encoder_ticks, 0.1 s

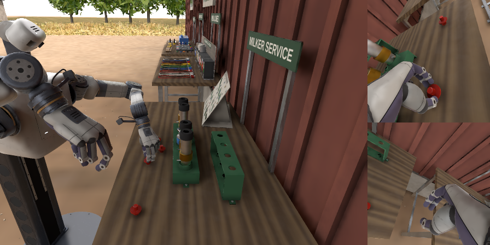R joints 127 67 -96 112 -92 85 -135, 504 -305 334, -1 -1 -100, 100 0 -1, 24, tips 15 27 124, 24 66 125, 6 67 125, -10 40 66, -21 39 59. L joints 56 62 -69 129 58 -57 22, 443 154 37, 0 0 -100, -71 71 0, 29, tips 15 -25 124, 23 -69 126, 7 -69 125, -10 -40 66, -21 -39 59. Torso joints 580. Base. Camera 797 -680 641, -20 88 -43, 97 22 1
3496,2810,955,3321,1004,3017,507,24,15,27,124,24,66,125,6,67,125,-10,40,66,-21,39,59,2680,2754,1264,3513,2713,1402,2302,29,15,-25,124,23,-69,126,7,-69,125,-10,-40,66,-21,-39,59,580,0,0,2048

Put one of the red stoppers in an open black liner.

3496,2810,955,3321,1004,3017,507,24,14,27,124,24,67,126,6,67,125,-10,40,66,-21,39,59,2680,2755,1264,3513,2713,1401,2302,19,15,-30,124,23,-63,126,7,-64,125,-10,-40,66,-22,-39,59,580,0,0,2048
